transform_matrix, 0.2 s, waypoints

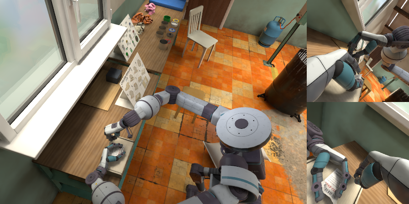R 828 57 142, 0 -1 -100, 96 27 0, 0, tips 20 50 153, 30 64 155, 6 63 154. L 748 100 113, -66 -73 -19, -73 68 -9, 25, tips 21 -35 153, 30 -81 155, 6 -81 154. Base. Camera 539 637 1328, 8 -64 -77, -95 -28 13
right matrix: -0.271 0.963 0.004 0.828 0.962 0.271 -0.009 0.057 -0.010 0.001 -1.000 0.142; gripper: 0.000; thumb: 0.020 0.050 0.153; index: 0.030 0.064 0.155; middle: 0.006 0.063 0.154
left matrix: -0.198 -0.726 -0.659 0.748 -0.082 0.682 -0.727 0.100 0.977 -0.090 -0.194 0.113; gripper: 0.025; thumb: 0.021 -0.035 0.153; index: 0.030 -0.081 0.155; middle: 0.006 -0.081 0.154
base: 0.000 0.000 0.000

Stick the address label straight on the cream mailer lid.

right matrix: -0.271 0.963 0.004 0.827 0.963 0.271 -0.009 0.057 -0.010 0.001 -1.000 0.142; thumb: 0.021 0.051 0.152; index: 0.030 0.062 0.154
left matrix: -0.284 -0.778 -0.561 0.748 -0.183 0.618 -0.765 0.101 0.941 -0.115 -0.318 0.114; thumb: 0.022 -0.035 0.153
